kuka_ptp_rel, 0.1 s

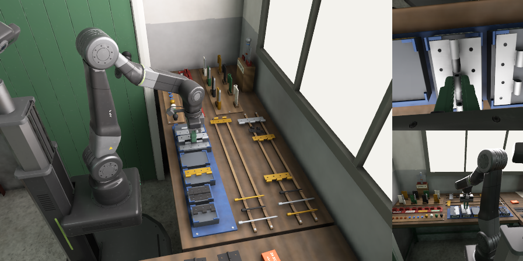R joints -24 17 103 0 59 -156, 421 90 57, 0 1 -100, 0 100 1, 11. Torso joints 359. Base. Camera 279 -835 881, 13 76 -64, 98 -18 -2

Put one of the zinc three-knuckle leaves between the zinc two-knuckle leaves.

PTP_REL {A1 -0.02, A2 0.06, A3 0.18, A4 0.00, A5 -0.24, A6 0.02}
GRIP(0.0)
